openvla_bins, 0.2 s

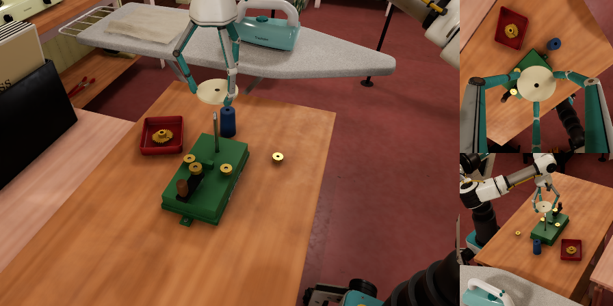R -27 -133 671, 1 72 70, 100 4 -6, 80, tips 0 -46 199, 41 24 199, -41 23 199. Camera 598, -1 -71 -70

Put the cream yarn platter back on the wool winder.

126 135 133 128 123 122 95 128 128 128 128 128 128 128 128 128
